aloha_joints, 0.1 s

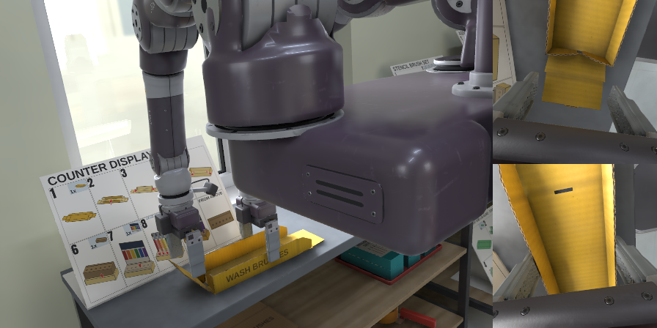R joints -17 80 19 63 0 18 -71, 475 -65 35, 1 0 -100, -100 4 -1, 94. L joints -10 70 24 67 -1 19 98, 484 118 76, 0 0 -100, -100 4 0, 94. Torso joints 846. Base. Camera -239 431 502, 79 -54 -29, -59 -80 -11
[-0.168, 1.214, 0.422, 1.167, -0.009, 0.337, 1.707, 1.00, -0.292, 1.388, 0.331, 1.093, -0.004, 0.315, -1.235, 1.00, 0.846, 0.000, 0.000, 0.000]

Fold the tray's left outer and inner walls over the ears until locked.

[-0.168, 1.214, 0.423, 1.168, -0.009, 0.336, 1.707, 1.00, -0.292, 1.388, 0.331, 1.093, -0.002, 0.316, -1.238, 1.00, 0.846, 0.000, 0.000, 0.000]
